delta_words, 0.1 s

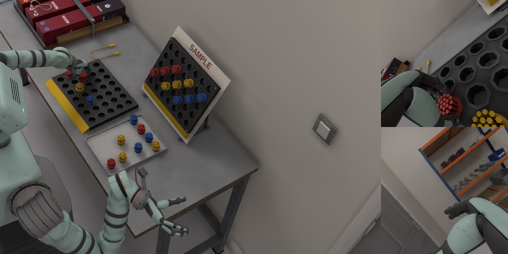R 116 1257 691, 99 8 7, 7 0 -100, 81, tips 13 -10 103, 18 89 104, 3 90 105. L -308 1655 1586, 4 100 1, -61 3 -79, 27, tips 11 -19 104, 21 -58 106, 5 -59 104. Base. Camera 2491, 8 78 63, 99 -11 0

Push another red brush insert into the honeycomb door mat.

R right 0 tipaway 0 L up 1 tipaway 0 open 7t500503500i500496500m500495500 B500500500
